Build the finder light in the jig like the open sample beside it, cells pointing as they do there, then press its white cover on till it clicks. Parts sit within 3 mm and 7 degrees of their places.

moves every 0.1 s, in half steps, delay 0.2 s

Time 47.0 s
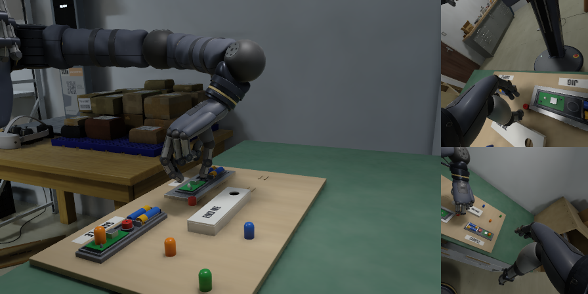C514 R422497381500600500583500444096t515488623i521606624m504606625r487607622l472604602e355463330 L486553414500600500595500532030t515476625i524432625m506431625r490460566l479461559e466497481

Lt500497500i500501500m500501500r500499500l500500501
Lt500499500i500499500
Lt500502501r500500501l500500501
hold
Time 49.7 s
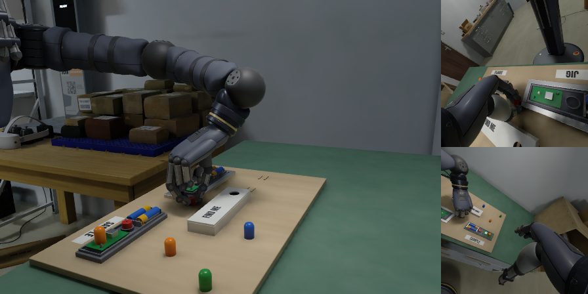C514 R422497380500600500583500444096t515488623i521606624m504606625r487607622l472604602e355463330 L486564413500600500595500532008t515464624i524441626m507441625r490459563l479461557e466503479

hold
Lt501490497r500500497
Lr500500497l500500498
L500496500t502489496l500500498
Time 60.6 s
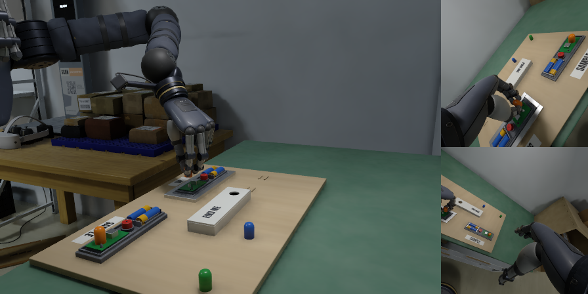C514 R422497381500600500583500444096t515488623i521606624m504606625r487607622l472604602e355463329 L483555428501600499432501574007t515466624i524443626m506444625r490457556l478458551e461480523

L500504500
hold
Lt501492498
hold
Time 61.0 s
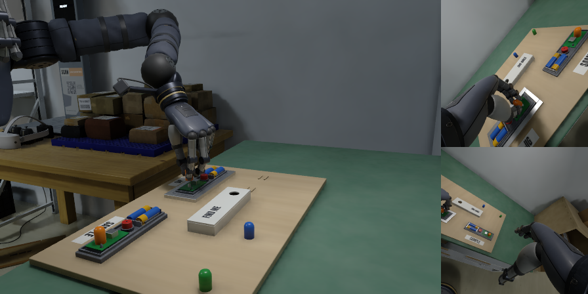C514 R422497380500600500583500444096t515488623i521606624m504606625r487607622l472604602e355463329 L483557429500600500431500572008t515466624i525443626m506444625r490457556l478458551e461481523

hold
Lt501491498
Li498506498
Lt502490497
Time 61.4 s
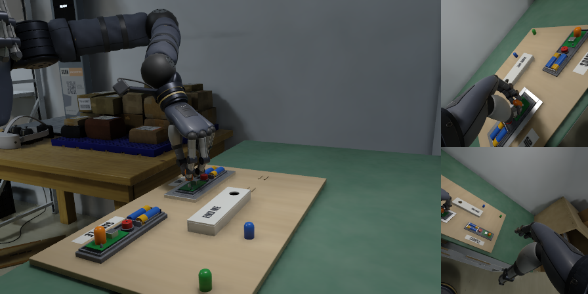C514 R422497380500600500583500444096t515488623i521606624m504606625r487607622l472604602e355463329 L484557429500600500431500572008t515466624i525443626m506444625r490457556l478458551e461481523

Lm500504499
L500504500
L500510500499500498500
L500514500i498507498m500504498
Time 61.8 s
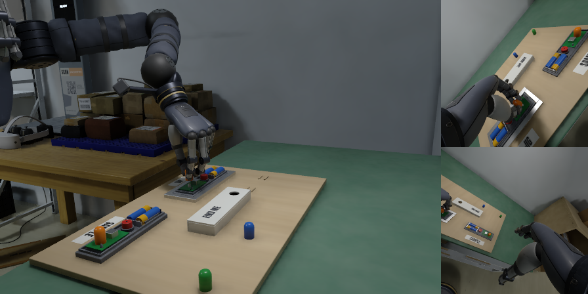C514 R422497380500600500583500444096t515488623i521606624m504606625r487607622l472604602e355463329 L484557429500600500431500572008t515466624i524443626m506444625r490457556l478458551e461481523

L498516501t502489497
L498512501i498507497
L499506498
hold
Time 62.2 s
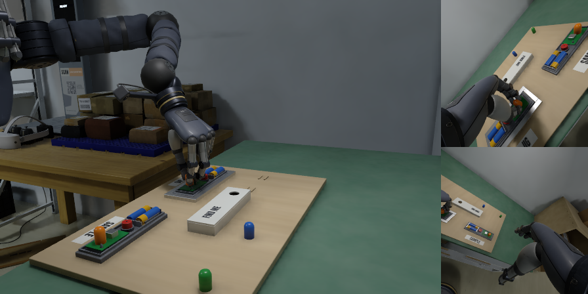C514 R422497380500600500583500444096t515488623i521606624m504606625r487607622l472604602e355463329 L483560429501600500431501572008t515466624i524443626m506444625r490457556l478458551e461483523

hold
hold
Lt501494498i499504499m500502499
Lt500501500i500501500m500501500
Lt500502500i500498500m500499500
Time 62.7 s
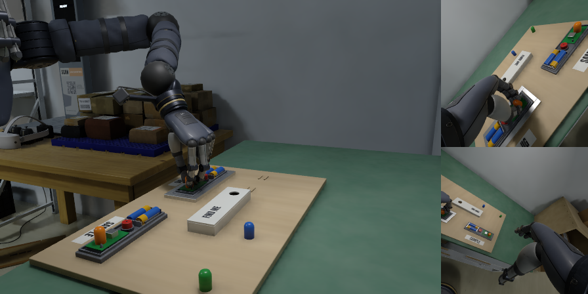C514 R422497380500600500583500444096t515488623i521606624m504606625r487607622l472604602e355463329 L483561429501600500431501572008t515466624i524443626m506444625r490457556l478458551e461483522

Lt500502500i500497500m500497500
Lt500503500i500495500m500495500
Lt500505500i500493500m500492500r500501502l500501501
Lt500503500i500492500r500504504l501502505
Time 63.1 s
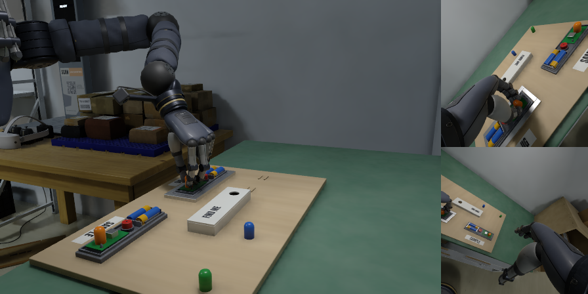C514 R422497380500600500583500444096t515488623i521606624m504606625r487607622l472604602e355463329 L483561429501600500431501572013t515469624i524441625m506441625r490457556l478458551e461483522

Lt500501500i500496500r500501505l500501503
Lt500499500i500499500r500501503l501502504
Li500501500r500499504l501502503
L500488500e499488503
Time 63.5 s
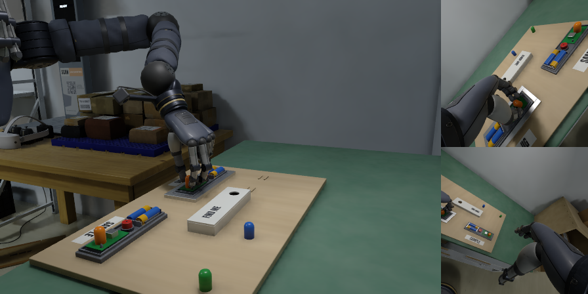C514 R422497380500600500583500444096t515488623i521606624m504606625r487607622l472604602e355463329 L483561429501600500431501572022t515472624i524434625m506435625r490459560l478460555e461483522

L500466500i500501500r500499503l500500502e495478506
L508454485500494500500t500508500i500492500m501492500r500500502e500476487
L522456462500484500500t500517500i500484500m501483500l500500501e510476459
L537468438500476500500t500518500i500482500m500482500r500501501l500500501e519480427
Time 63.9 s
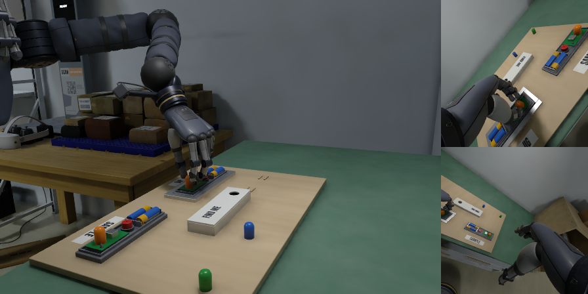C514 R422497380500600500583500444096t515488623i521606624m504606625r487607622l472604602e355463329 L484556429501600499431501572022t515472624i524435625m506435625r490458564l479461558e461479522

L547488421501470502500m500488500r500501501e522488403
L547498416501466502500e519496392
L545500421500468500500r500501501e512500396
L535504439499474498500
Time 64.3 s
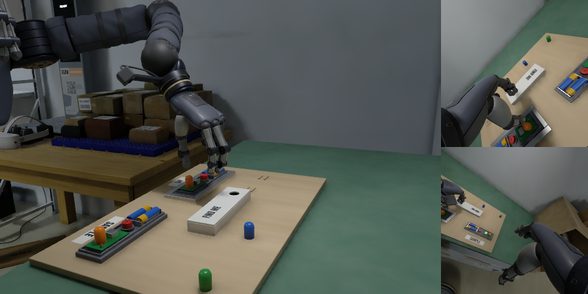C514 R422497380500600500583500444096t515488623i521606624m504606625r487607622l472604602e355463329 L492551414500600500418500557058t515490625i524417625m506416625r490459565l478461559e465476502

L522510462499484498500
L511512482499492498500
hold
hold
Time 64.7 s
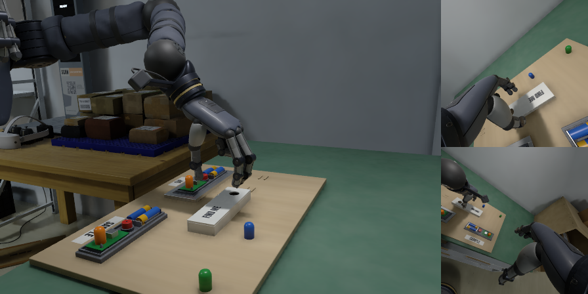C514 R422497380500600500583500444096t515488623i521606624m504606625r487607622l472604602e355463329 L499552402500600500409500542060t515491625i524416625m506416625r490460566l478461559e466478489

L501500502500500500500
hold
hold
L500514500
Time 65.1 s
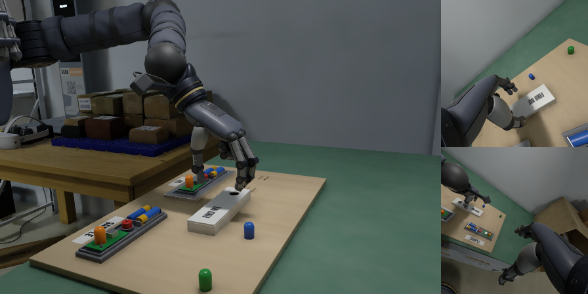C514 R422497380500600500583500444096t515488623i521606624m504606625r487607622l472604602e355463329 L499553402500600500409500542060t515491625i524416625m506416625r490460566l478461559e466478489

L502530499
L502536499
L500536500
L500530500
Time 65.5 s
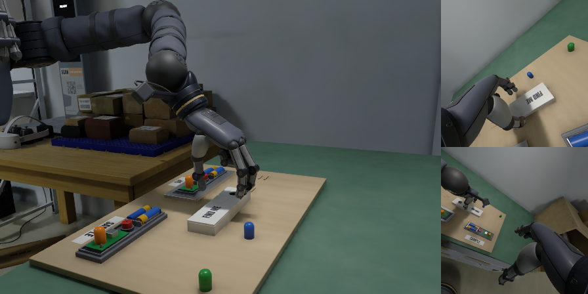C514 R422497380500600500583500444096t515488623i521606624m504606625r487607622l472604602e355463329 L500558402500600500409500542060t515491625i524416625m506416625r490460566l478461559e467481488

L500520500
L500508500
hold
hold
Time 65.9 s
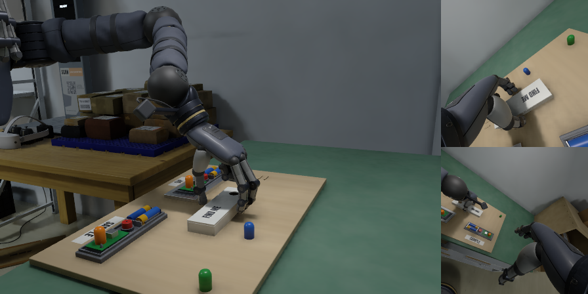C514 R422497380500600500583500444096t515488623i521606624m504606625r487607622l472604602e355463329 L500563402500600500409500542060t515491625i524416625m506416625r490460566l478461559e467484487

Lt500491500i500508500m500509500
Lt500488500i500512500m500512500
Lt500488500i500512500m500512500
Lt500497500i500501500m500501500
Lt501486498i499504499m500504498r500499498l501499499
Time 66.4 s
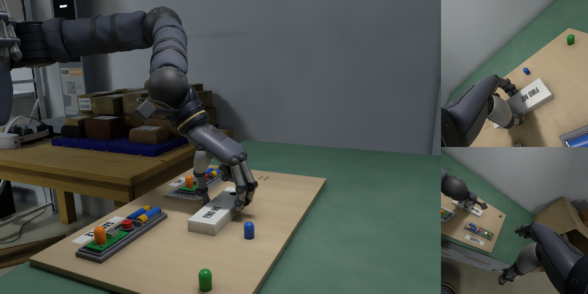C514 R422497380500600500583500444096t515488623i521606624m504606625r487607622l472604602e355463329 L500563402500600500409500542045t515484625i524425626m506425626r490460566l478461559e467484487

Lt502475494i499509498m499509496r500500497l501499497
Lt503472492i499513497m499513495
Lt503471492i499516497m499516496r500500497
Lm500516496r500500497l500500498
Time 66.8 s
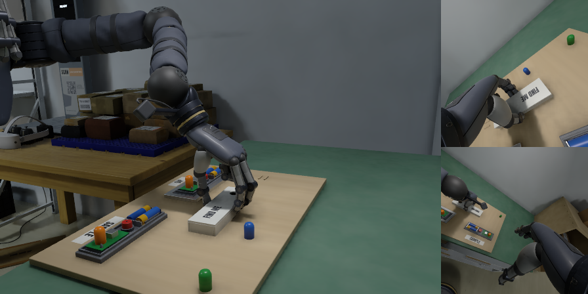C514 R422497380500600500583500444096t515488623i521606624m504606625r487607622l472604602e355463329 L500563402500600500409500542042t515481624i524424625m506424625r490460563l479460556e467484487

Ll500500498
Lt502471492r500500497l500499498
hold
Li498515497r500499497l500499498
L498488501
L498466501e497476505
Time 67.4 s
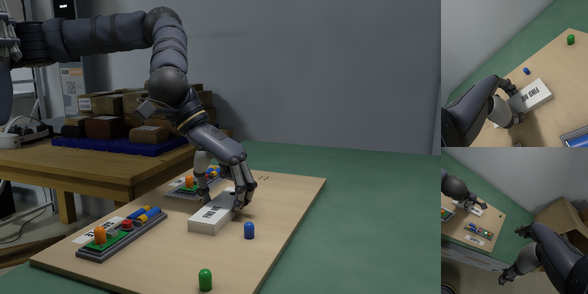C514 R422497380500600500583500444096t515488623i521606624m504606625r487607622l472604602e355463329 L500563402500600500409500542042t515482624i524425625m507425625r490460559l479459554e467484487

L499446504500510500500r499499498l500499498
L497438511500526500500
L495450518500542500500
L493476525500556500500r500498499
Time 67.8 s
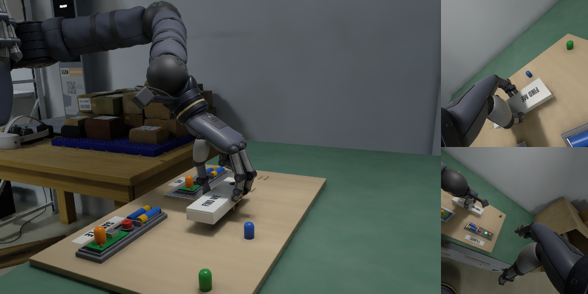C514 R422497380500600500583500444096t515488623i521606624m504606625r487607622l472604602e355463329 L499553403500600500413500550042t515482624i524425625m507425625r490459556l478458551e466478492

L494496527501564502500e496502556
L494502527501564502500
L494500527500564500500
L492500528500566500500
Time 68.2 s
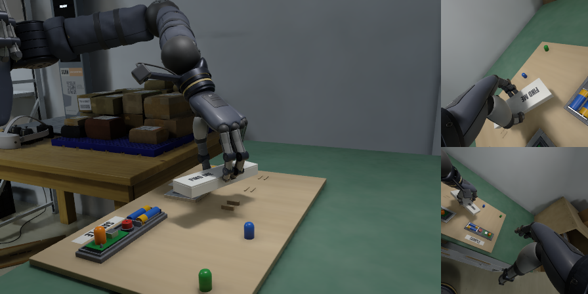C514 R422497380500600500583500444096t515488623i521606624m504606625r487607622l472604602e355463329 L498550409500600500444500583042t515482624i524425625m507425625r490457556l478458551e466479504

L492500528500566500500
L494500527500566500500
L494500527500566500500
L491500526500566500500
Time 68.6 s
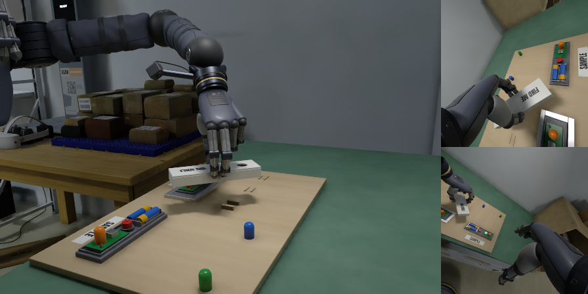C514 R422497380500600500583500444096t515488623i521606624m504606625r487607622l472604602e355463329 L496549415500600500491500600042t515482624i524425625m507425625r490457556l478458551e465486510

L491500526500566500500e503518482
L491500526500566500500e505508475
L492500528502564499500
L494500527502564499500
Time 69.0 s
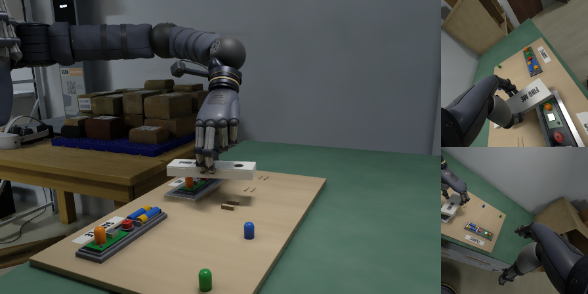C514 R422497380500600500583500444096t515488623i521606624m504606625r487607622l472604602e355463329 L495549420500600500534500594042t515482624i524425625m507425625r490457556l478458551e466491507

L493502525500566500500
L493500525500564500500
L494500527502564499500
L492500528502564499500e504494459
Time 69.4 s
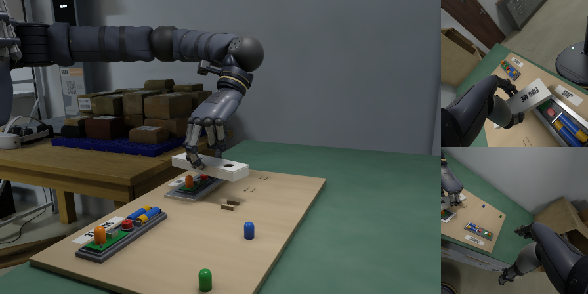C514 R422497380500600500583500444096t515488623i521606624m504606625r487607622l472604602e355463329 L493550426500600500575500566042t515482624i524425625m507425625r490457556l478458551e467494500

L491500526500564500500
L493498525500564500500
L494500527502566499500
L492500528502566499500
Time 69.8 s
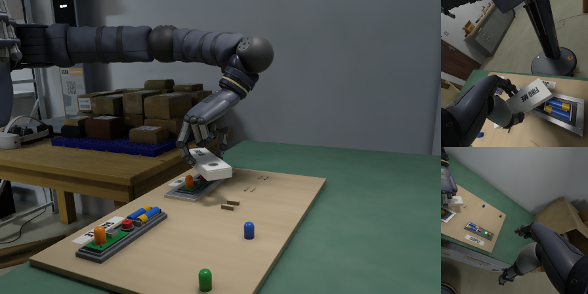C514 R422497380500600500583500444096t515488623i521606624m504606625r487607622l472604602e354463330 L492549432500600499597500523042t515482624i524425625m507425625r490457556l478458551e467493492

L493500525502562499500e499488484
L493498525502558499500e501486491
L494504521500546500500e501494496
L495516512501530502500
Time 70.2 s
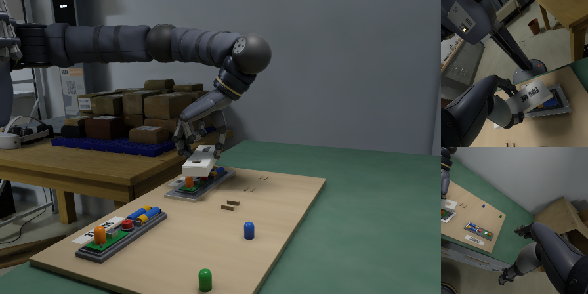C514 R422497380500600500583500444096t515488623i521606624m504606625r487607622l472604602e355463329 L490549438500600500597500474042t515482624i524425625m507425625r490457556l478458551e467492489

L497518505502514499500
L501510502502504499500
hold
hold
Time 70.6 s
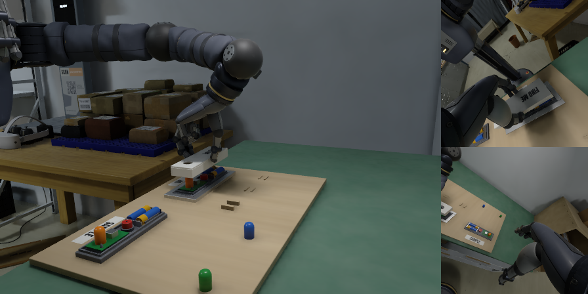C514 R422497380500600500583500444096t515488623i521606624m504606625r487607622l472604602e355463329 L489552440500600500590500455042t515482624i524425625m507425625r490457556l478458551e467492488

hold
hold
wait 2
L502510499497500505500
L504522499496500508500
